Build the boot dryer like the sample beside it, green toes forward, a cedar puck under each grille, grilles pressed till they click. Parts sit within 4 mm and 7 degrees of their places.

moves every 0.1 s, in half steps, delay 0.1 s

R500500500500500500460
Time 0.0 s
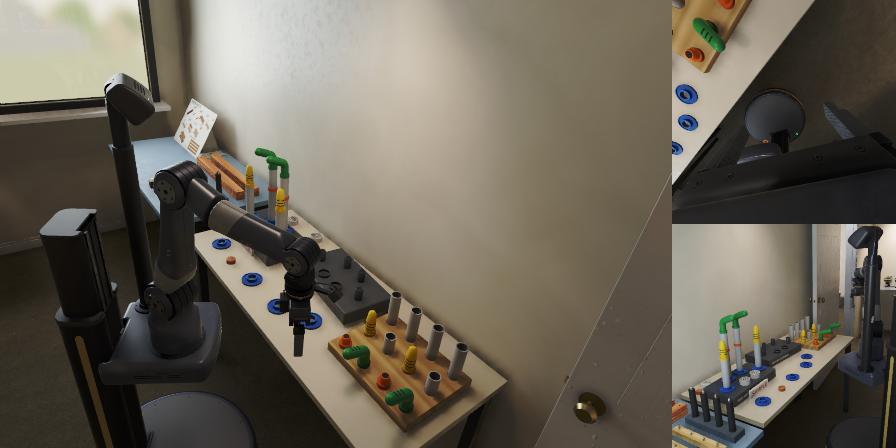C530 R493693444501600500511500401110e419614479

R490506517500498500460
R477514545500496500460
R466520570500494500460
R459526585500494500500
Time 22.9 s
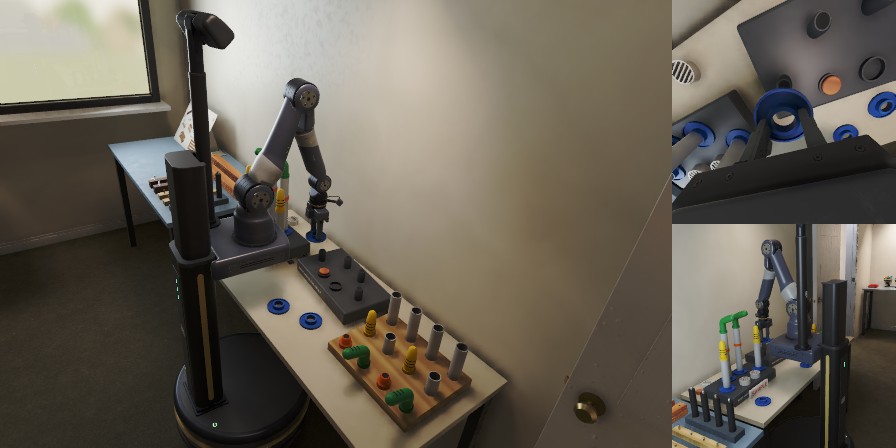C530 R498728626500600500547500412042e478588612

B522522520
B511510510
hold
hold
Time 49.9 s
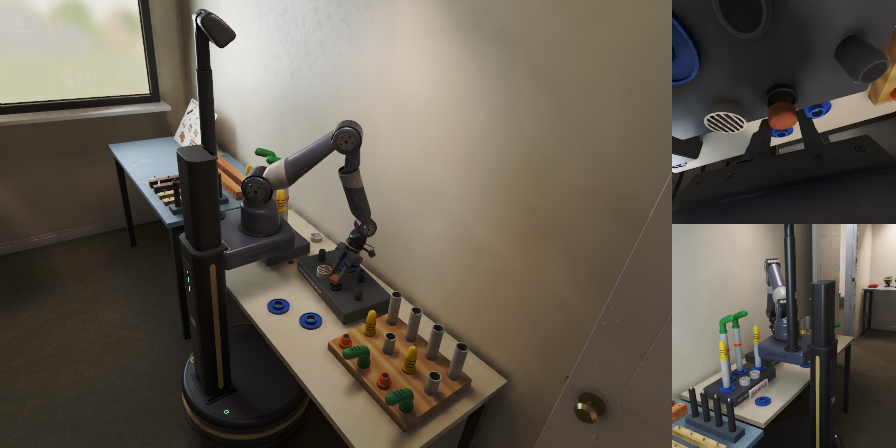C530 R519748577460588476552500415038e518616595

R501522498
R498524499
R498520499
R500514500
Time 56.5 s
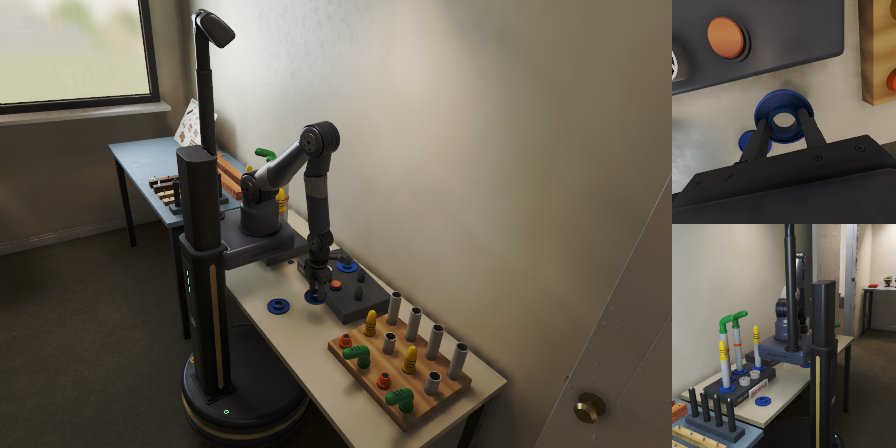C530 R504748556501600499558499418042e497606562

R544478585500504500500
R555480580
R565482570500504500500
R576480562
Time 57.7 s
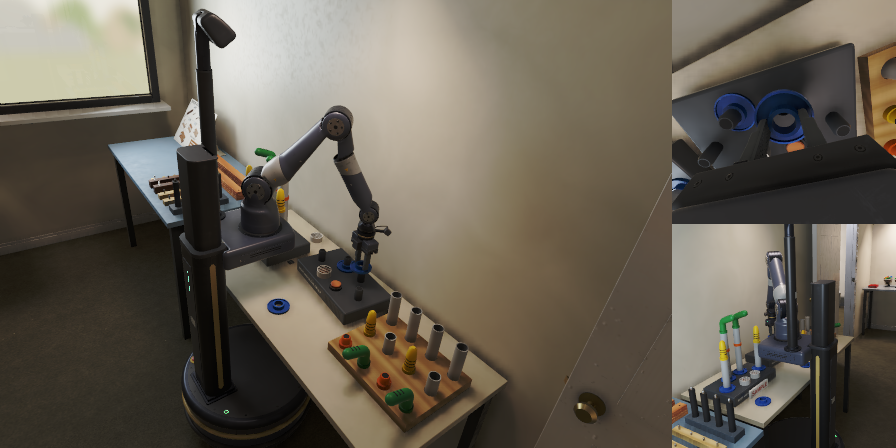C530 R544739591499600500552500415042e509605595

hold
hold
hold
R498500499
R497500496
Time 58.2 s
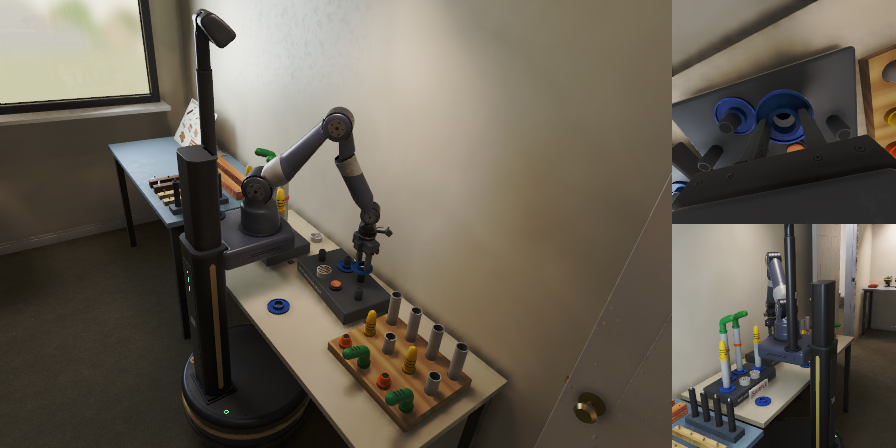C530 R545740591499600500552500414042e510605595

hold
hold
hold
R500500504
R501504507
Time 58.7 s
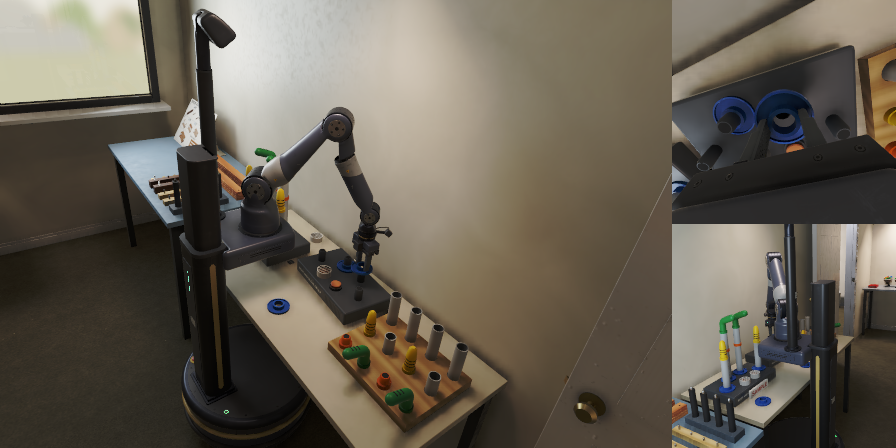C530 R545740591499600500552500414042e510606595

R500508504
R499512502
R498518499
R498522499
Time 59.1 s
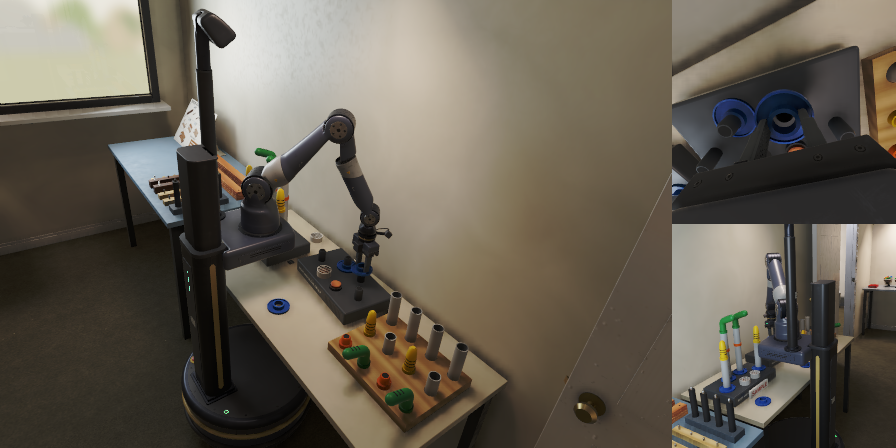C530 R545743591499600500552500414042e511607596

R500522500
R497524501
R497528501
R497530501500500500500
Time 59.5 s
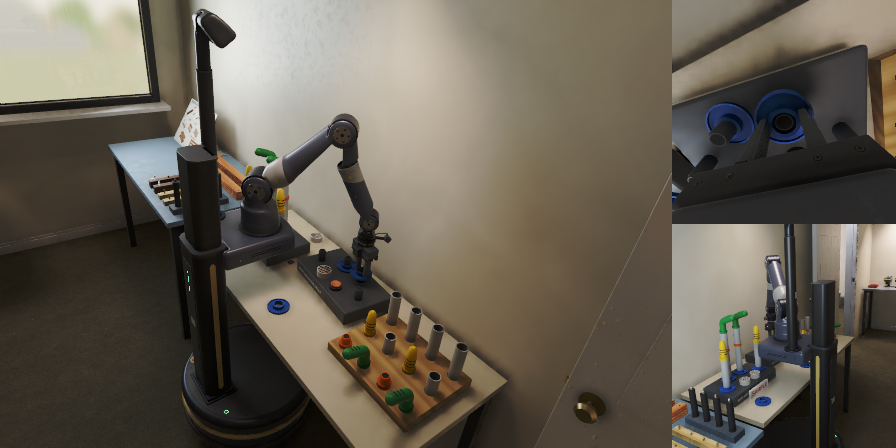C530 R545748591500600500552500414042e514611595

R497530501
R497526501
R498518499
R498510499
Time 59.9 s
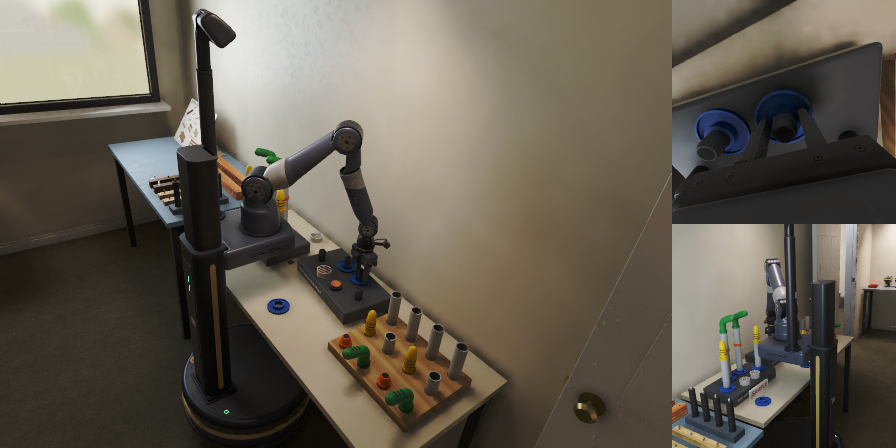C530 R545755592500600500552500414042e518616595

hold
hold
R497500501500500500510
hold
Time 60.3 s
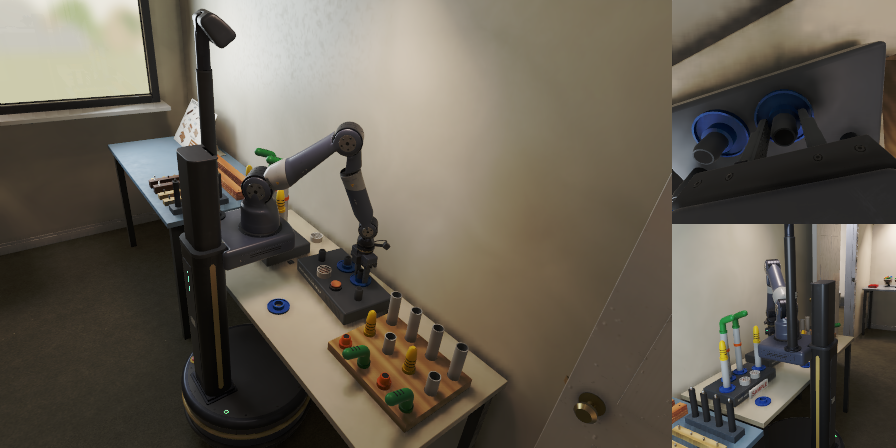C530 R545755591500600500552500415043e519617595

hold
hold
R500494500
R500468500
R497440501
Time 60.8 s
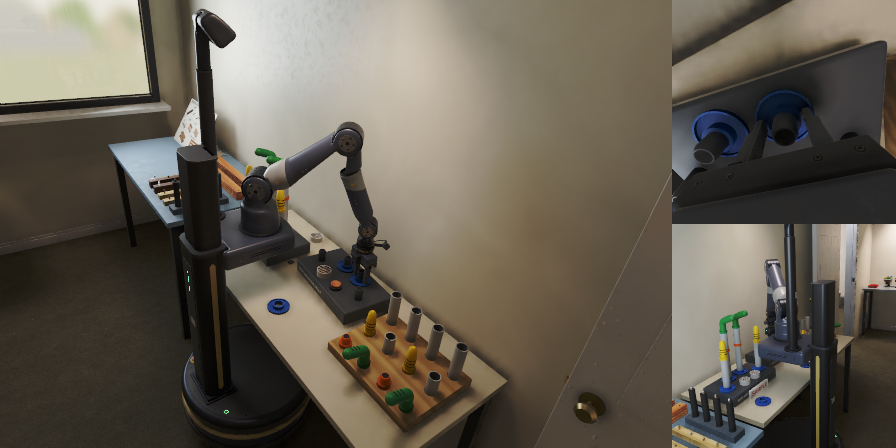C530 R545755592500600500552500415052e519617595

R492428507
R483432516
R461450541500498500500
R438472565500496500500
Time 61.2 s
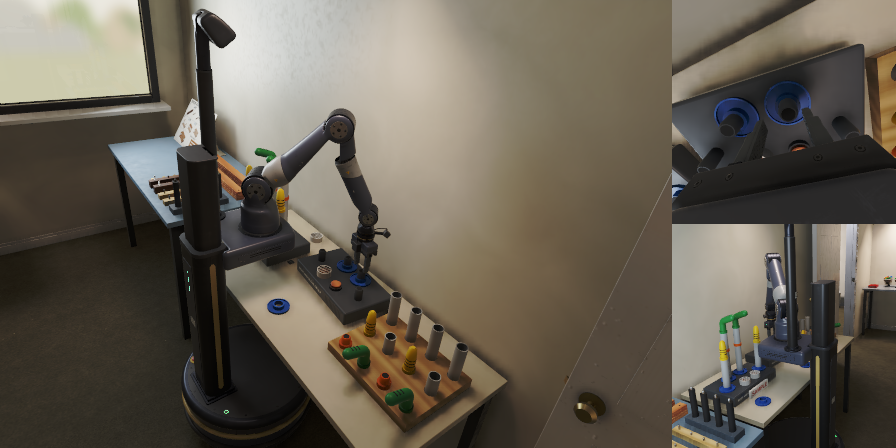C530 R543741593500600500552500415052e510605597

R428494575
R427510577500498500500
R429518576500496500500
R431522577
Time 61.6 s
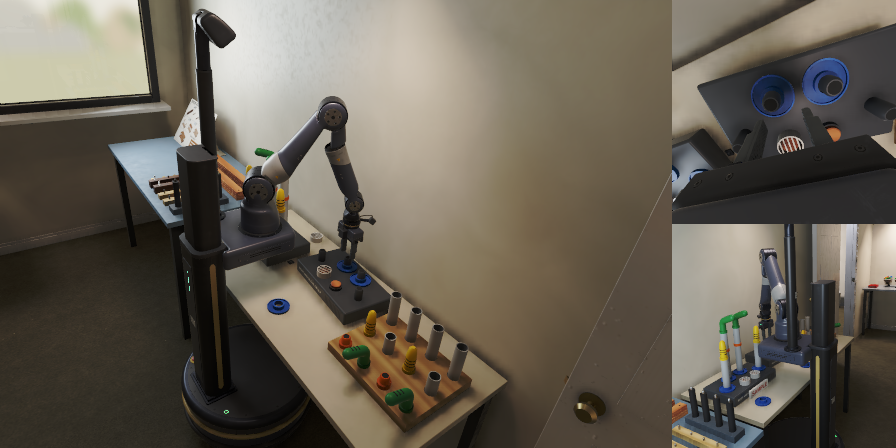C530 R529739609500600500554500416052e504600608

R434524581500498500500
R439524583500496500500
R445522589
R451524592502498501500
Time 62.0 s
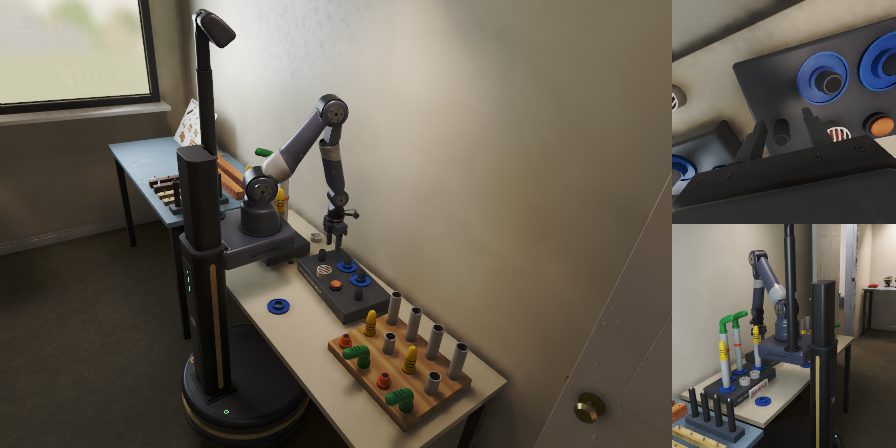C530 R515744628500600499556499417052e503602624

R458524595502498501500
R464524596502496501500
R469524599
R475524602502498501500
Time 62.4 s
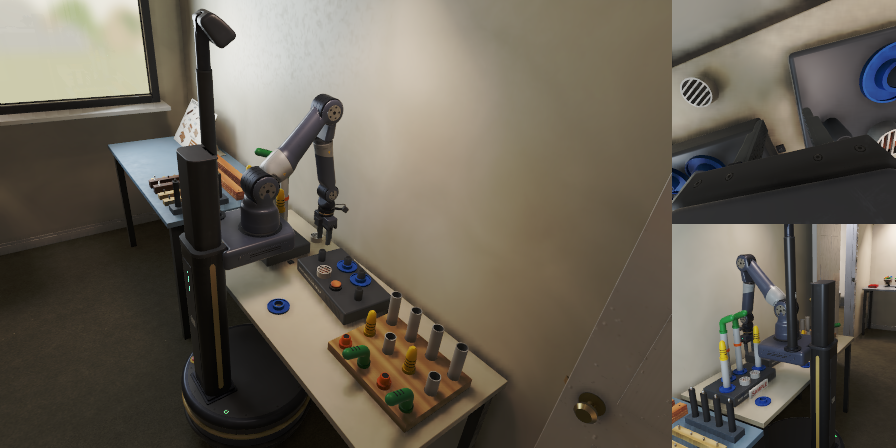C530 R506750649500600499558499418052e498607643

R479524602500496500500
R481526603
R481528594503498499500
R483530581502498501500
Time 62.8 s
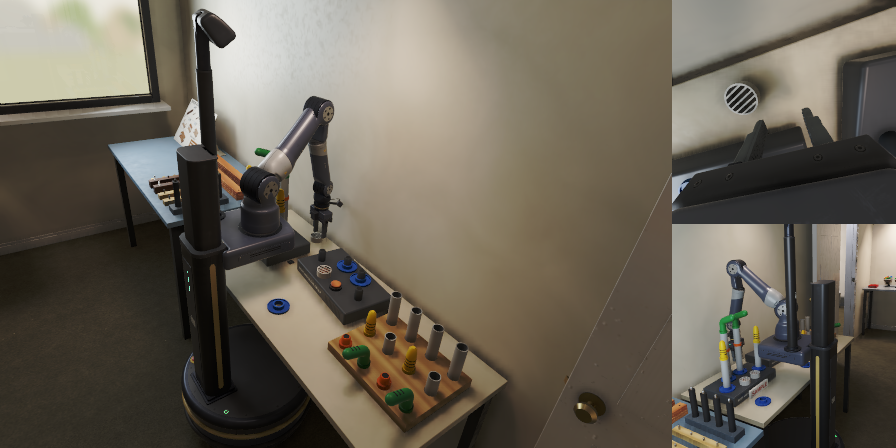C530 R501755671500600499560499420052e490614659

R489532562502498501500
R493530539
R497518519
hold
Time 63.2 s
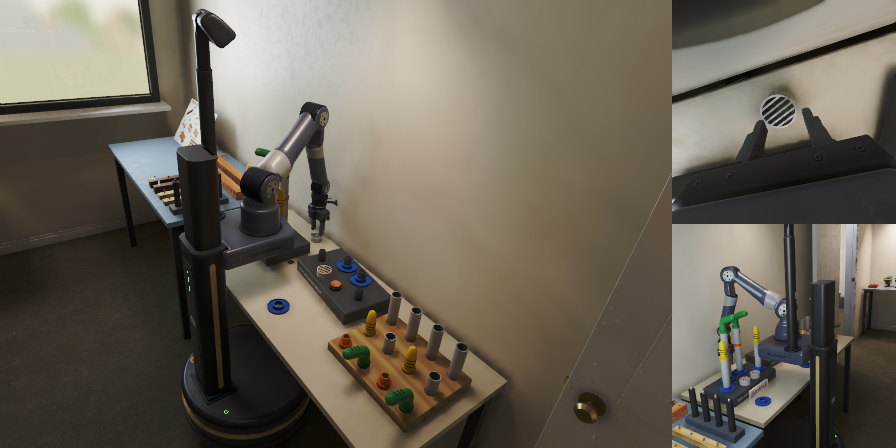C530 R498762686500600499560500420052e487622669

hold
hold
hold
hold
R502498496
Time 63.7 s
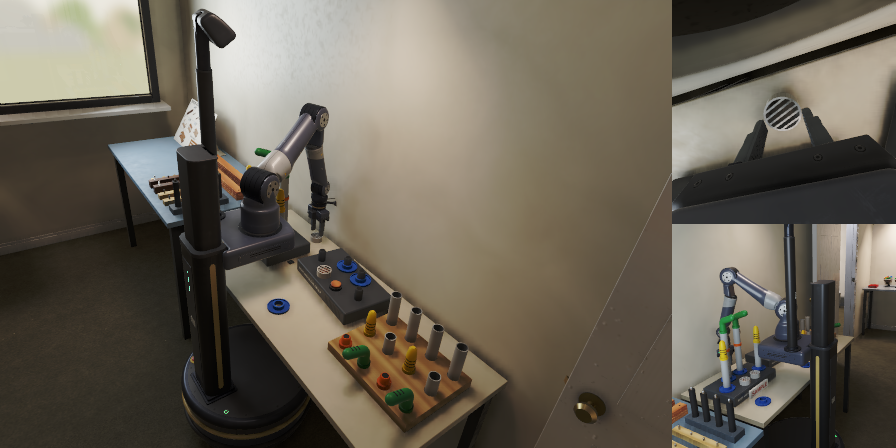C530 R498763687500600500560500420052e487623669

hold
hold
hold
R498502499500500500524
R497504501
